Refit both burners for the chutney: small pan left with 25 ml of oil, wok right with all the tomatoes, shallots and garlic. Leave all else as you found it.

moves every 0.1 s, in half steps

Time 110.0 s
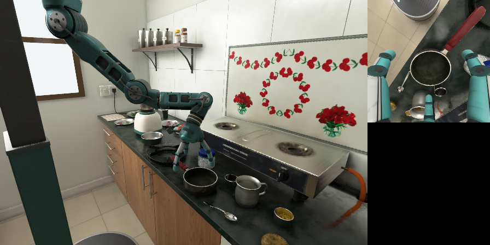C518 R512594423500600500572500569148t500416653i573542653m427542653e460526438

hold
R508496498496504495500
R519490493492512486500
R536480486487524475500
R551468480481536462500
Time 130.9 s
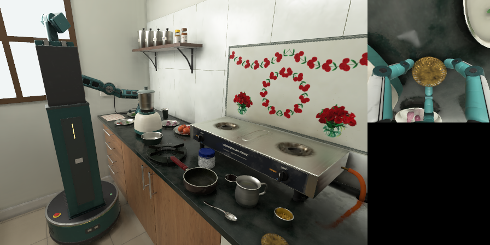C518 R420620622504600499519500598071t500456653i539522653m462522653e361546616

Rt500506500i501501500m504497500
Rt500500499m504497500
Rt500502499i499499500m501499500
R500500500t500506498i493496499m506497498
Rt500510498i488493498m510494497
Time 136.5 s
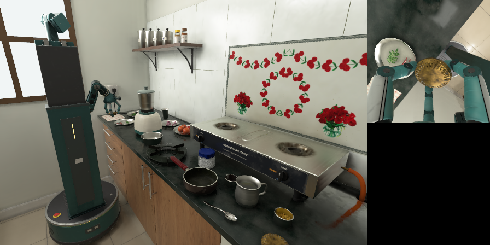C518 R368593605510599505425511434057t500464652i534520652m469518652e313593589

Ri489497498m511493497 B493500500
Ri489497498m511492497 B487500500
Ri489497498m511492497 B481500500
Ri489497497m511492496 B476500500
Ri489497498m511492496 B470500499
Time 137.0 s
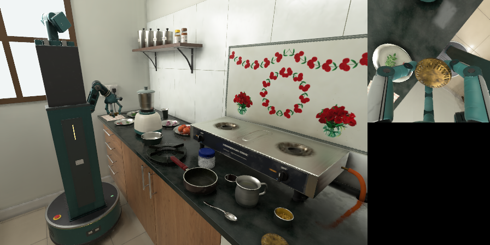C518 R372593599510599505426511434058t500464652i535520652m469518652e317593583

Ri489497498m511492496 B465500499
Ri489497498m511492496 B461500499
Ri489497498m511492496 B456500500
Ri489497498m511492496 B451500500
Ri489497498m511492496 B447500500
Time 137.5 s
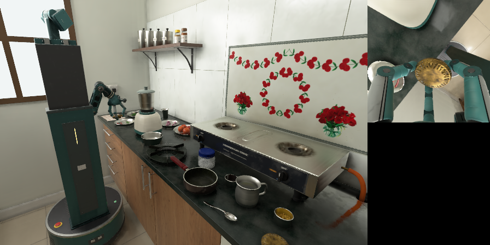C518 R385593581510599505425511434057t500464652i535520652m469518652e330593565

Ri489497498m511492496 B443500499
Ri489497498m511492496 B439500499
Ri489497498m511492496 B436500499
Ri489497498m511492496 B433500499
Ri489497498m511492496 B431500499
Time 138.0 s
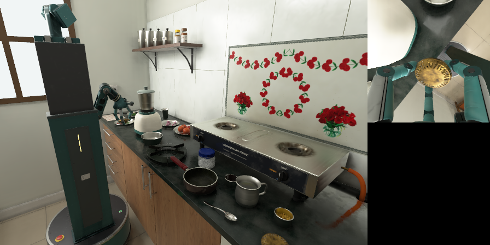C518 R405593554510599505425511435057t500464652i535520652m469518652e350593538

Ri489497498m511492496 B429500499
Ri489497498m511492496 B428500499
Ri489497498m511492496 B426500499
Ri489497498m511492496 B425500499
Ri489498498m511492496 B425500499
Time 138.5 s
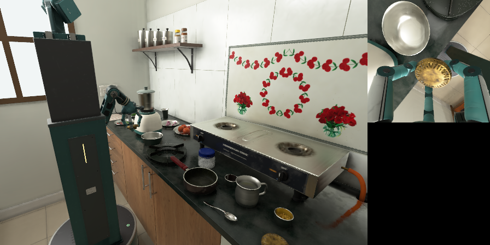C518 R428593522510599505425511435057t500464652i535520652m470518652e373593506

Ri489498498m511492496 B425500499
Ri489498498m511492496 B426500499
Ri489498498m511492496 B426500499
Ri489498498m511492496 B427500499
Ri489498498m511492496 B429500499
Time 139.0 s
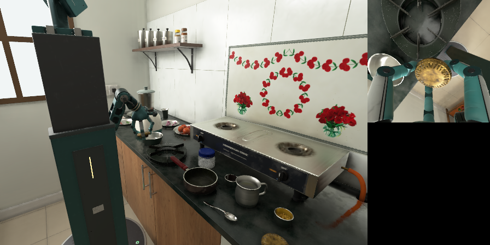C518 R452593489510599505425511435058t500464652i535520652m470518652e397593474

Ri489498498m511492496 B432500499
Ri489498498m511492496 B434500499
Ri489498498m511492496 B437500499
Ri489498498m511492496 B441500499
Ri489498498m511492496 B445500500
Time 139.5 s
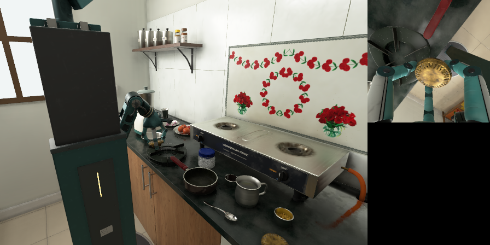C518 R472593461510599505425511435057t500464652i535520652m470518652e417593445

Ri489498498m511492496 B448500500
Ri489498498m511492496 B452500500
Ri489498498m511491496 B457500499
Ri489498498m511491496 B462500499
Ri489498498m511491496 B467500499
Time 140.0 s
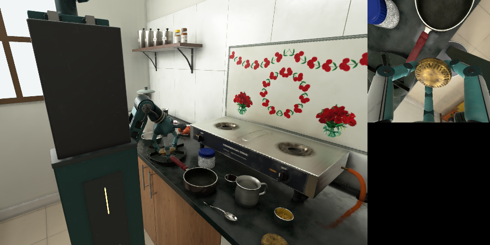C518 R487593440510599505424511435057t500464652i535520652m470518652e431593425

Ri489498498m511492496 B472500500
Ri489498498m511491496 B477500500
Ri489498498m511491496 B483500500
Ri489498498m511491496 B489500500
Ri489498498m511491496 B494500500
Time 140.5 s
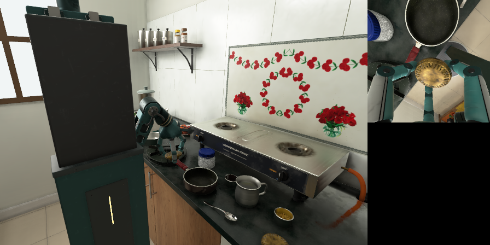C518 R493593431510599505424511435057t500464652i535520652m470518652e438593416

Ri489498498m511491496
Ri489498498m510491496
Ri489498498m510491496
Ri489499498m511491496
Ri489499498m511491496
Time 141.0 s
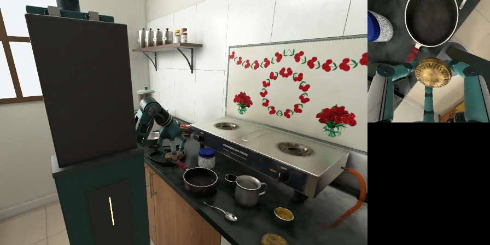C518 R494593431510599505424511435057t500464652i535520652m470518652e438593416

Ri489499498m510491496
Ri489499498m510491496
Ri489499498m510491496
Ri489499498m510491496
Ri489499498m510491496
R508496512i489499498m510491496
R520490534498496501500i489499498m510491496
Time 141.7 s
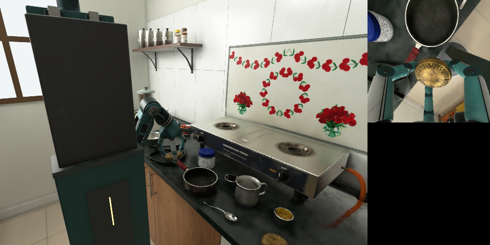C518 R494593432510599505424511435057t500464652i535520652m470518652e439592416

R536484557499494502500i489499498m510491496
R550480576499492502500i489499498m510491496
R555476587499492502500i489499498m510491496
R555474589499492502500i489499498m510491496
R555474589499492502500i489499498m510491496
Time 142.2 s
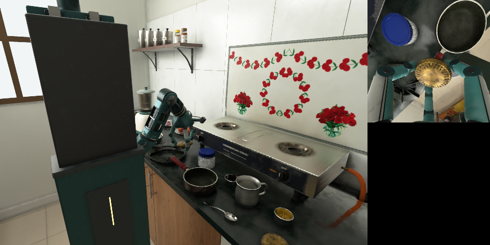C518 R507588452507600504429507430057t500464652i535520652m470518652e454585426

R555476587499490502500i489499498m510491497
R555476587499490502500i489499498m510491497
R555476589499492502500i489499498m510491496
R555474589498492501500i489499498m511490496
R555474589498490501500i489499498m511490496
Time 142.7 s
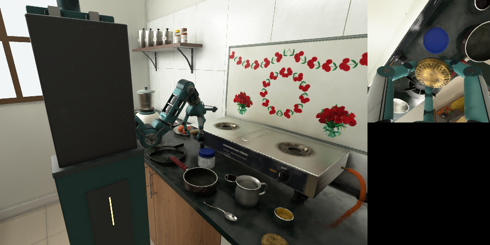C518 R521581476503600502435503424057t500464652i535520652m470518652e467572441

R557476586498490501500i489499498m511491496
R557476586501492502500i489499498m510491496
R551480581501492502500i489499498m511491496
R547488574500492500500i489499498m511491496
R536504555i489499498m510491496
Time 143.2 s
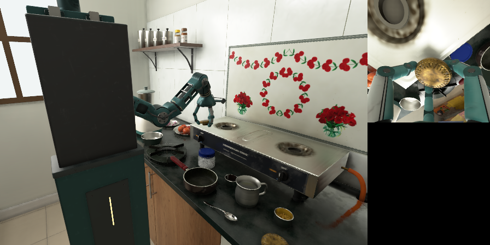C518 R535577498500600500441499419057t500464652i535520652m470517652e477553454

R521522532502498499500i489499498m510491496
R511528509i489499498m510491496
R504520501i489499498m510491497
R501510498i489499498m510491497
R499504498499500498500i489499498m510491497
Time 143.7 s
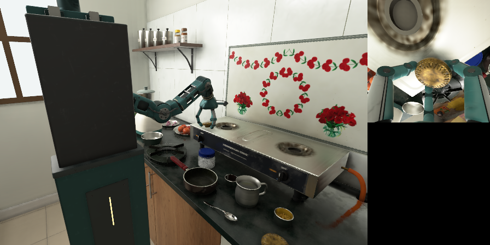C518 R538582502500600500442500419057t500464652i535520652m470517652e477551456

Ri489499498m511490496
Ri489500498m511490496
Ri490498498m510491496
Rt500504499i495500500m505496499
Rt500499500i500500501m500500501
R500500500i501500500m499501500
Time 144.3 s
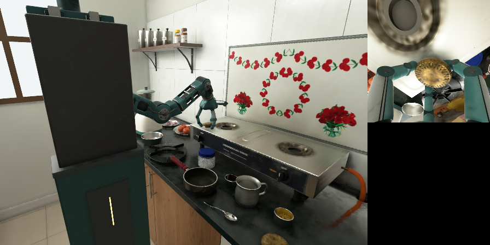C518 R538582502500600500442500419059t500463652i536521652m469518653e477552455

Rt500498500i501501500m499501500
Rt500498500i502501499m498501499
Rt500497500i503501500m497501500
Rt500491500i508505500m491505500
Rt500486500i514508500m487508500
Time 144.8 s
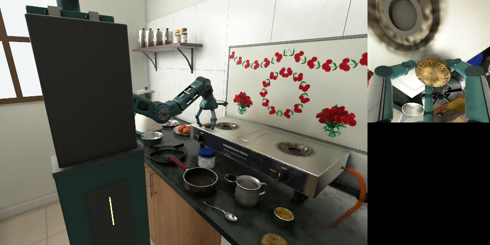C518 R538582502500600500442500419069t500459652i540523652m465520653e477552455

Rt500486500i516510499m487507500
Ri514508499
Ri506504499
Ri497498500
R499500498i493496501
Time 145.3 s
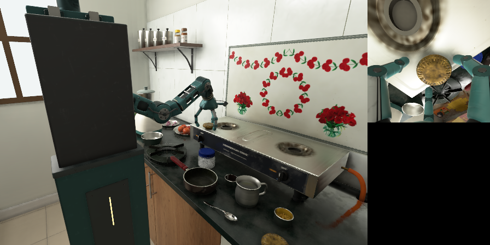C518 R538582502500600500442500419099t500445652i555532652m453527653e477552456

R501500496i493496501
R502500491
R503498489
R502500491
hold
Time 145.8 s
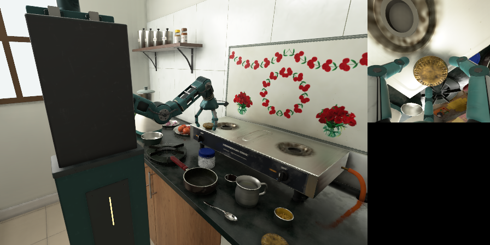C518 R539582500500600500442500419094t500445652i549528653m453527653e478552454

hold
hold
R499500498t500504500i496498500m504498500
R498502494
Rt500504500i496498500m504498500
Rt500505500i496498500m504498500
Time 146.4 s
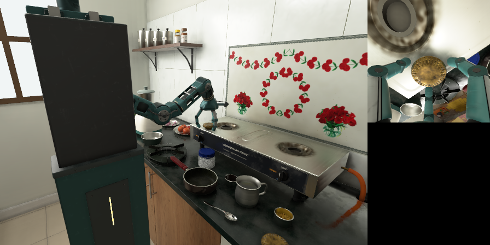C518 R539582500500600500442500419086t500449652i545526653m456525653e477553454

Rt500505500i496498500m504498500
Rt500505500i496498500m504497500
Rt500505500i496497500m504497500
Rt500505500i496497500m504497500
Rt500505500i496497500m504497500
